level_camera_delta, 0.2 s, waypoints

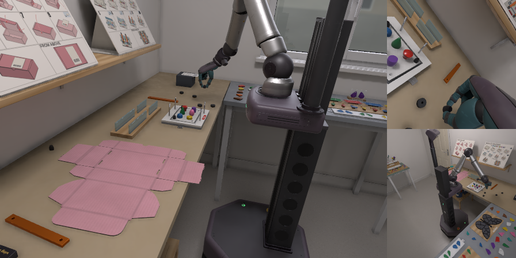R 89 395 1442, 1 99 17, -100 0 4, 3, tips 15 33 124, 16 58 126, 7 45 63, -10 43 56, -22 42 51. Base. Camera 1294, 3 42 91, 100 -7 0

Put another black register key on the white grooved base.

R501499499500500500497t501510497i501491497m500500500r500500500l500500500 B499559501
